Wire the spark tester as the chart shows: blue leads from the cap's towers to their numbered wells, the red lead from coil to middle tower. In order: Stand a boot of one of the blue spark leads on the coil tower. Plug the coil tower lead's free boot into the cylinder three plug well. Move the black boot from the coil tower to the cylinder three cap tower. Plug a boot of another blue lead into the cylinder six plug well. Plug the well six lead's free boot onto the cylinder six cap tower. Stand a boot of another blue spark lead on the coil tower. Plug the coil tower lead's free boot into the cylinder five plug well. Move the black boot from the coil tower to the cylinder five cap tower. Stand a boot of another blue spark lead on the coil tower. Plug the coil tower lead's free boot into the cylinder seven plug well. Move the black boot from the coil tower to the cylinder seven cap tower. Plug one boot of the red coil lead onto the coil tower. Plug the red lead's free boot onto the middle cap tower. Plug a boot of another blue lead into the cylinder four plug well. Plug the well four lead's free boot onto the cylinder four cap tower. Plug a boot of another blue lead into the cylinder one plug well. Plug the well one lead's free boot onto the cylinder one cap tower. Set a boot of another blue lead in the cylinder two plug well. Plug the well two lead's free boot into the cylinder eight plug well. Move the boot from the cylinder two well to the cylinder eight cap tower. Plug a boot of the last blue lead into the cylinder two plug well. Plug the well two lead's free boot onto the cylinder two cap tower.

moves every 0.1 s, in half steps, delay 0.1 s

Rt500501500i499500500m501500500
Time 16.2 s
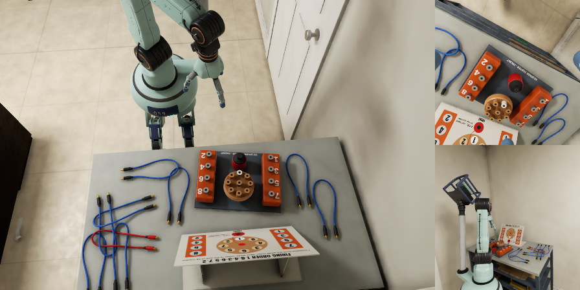C561 R491716427500600500600500504142t500418647i571541647m429541647e428649486

R487510490507506505500t500512500i490494500m510494500
R464526478520518514500
R442544463520530516500t500510499i491495499m509495499
R427556455509536509500t500507499i491495499m509495499
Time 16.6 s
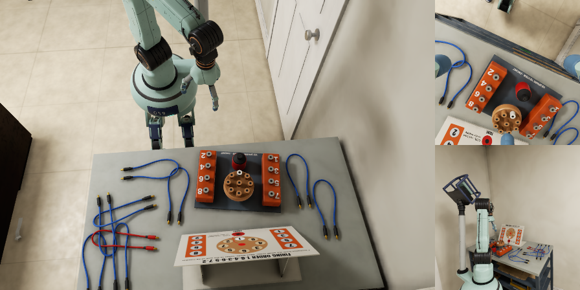C561 R486720424494599510600506495125t500429647i561535647m439535647e431649483

R415560454498540502500t500506500i490494500m510495500
R413560456486542496500t500505500i490494500m510494500
R414560456482542496500t500506500i489494500m511494500
R415560454482540496500t500507500i490494500m510494500
